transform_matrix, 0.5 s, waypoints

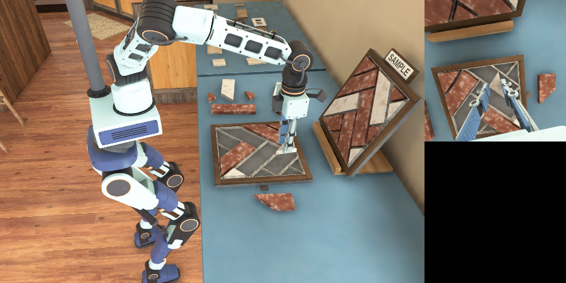R 429 -375 944, 0 1 -100, -16 -99 -1, 31. Base. Camera -28 -1061 1609, 24 74 -63, 94 -33 -3
matrix: 0.986 -0.164 0.002 0.429 -0.165 -0.986 0.006 -0.375 0.001 -0.006 -1.000 0.944; gripper: 0.031
base: 0.000 0.000 0.000

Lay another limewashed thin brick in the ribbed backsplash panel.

matrix: 0.960 -0.281 0.006 0.419 -0.281 -0.960 0.002 -0.432 0.005 -0.004 -1.000 0.931; gripper: 0.021
